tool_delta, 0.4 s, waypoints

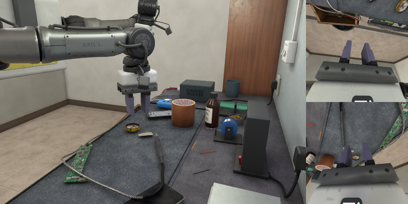R -43 206 591, -1 100 1, -92 0 -39, 30. L -47 85 999, -16 98 8, -39 2 -92, 30. Base. Camera 1117, 0 30 95, 100 1 0

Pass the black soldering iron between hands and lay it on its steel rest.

R532445594500500537500 L502514504499483478500 B500500500
